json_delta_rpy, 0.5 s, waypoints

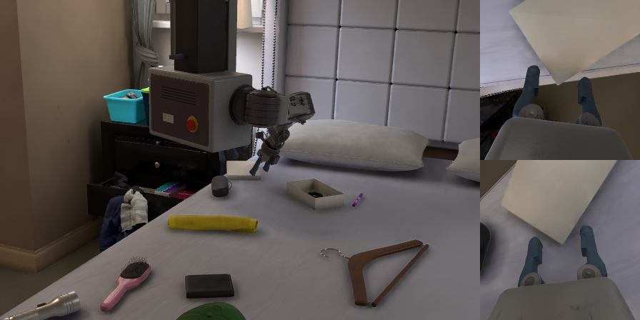R 407 125 40, -2 47 -88, 100 5 0, 60. L 447 335 41, 2 -47 -88, -100 -5 0, 60. Base. Camera -1180 -1366 688, 68 68 -27, 71 -70 2

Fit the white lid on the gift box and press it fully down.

{"right": {"position": {"x": -0.4, "y": 0.2, "z": -22.2}, "rotation": {"roll": 0.1, "pitch": 0.0, "yaw": 0.0}}, "left": {"position": {"x": -0.6, "y": 0.2, "z": -22.7}, "rotation": {"roll": 0.0, "pitch": -0.1, "yaw": 0.1}}, "base": {"forward": 0.0, "left": 0.1, "turn_left": 0.0}}
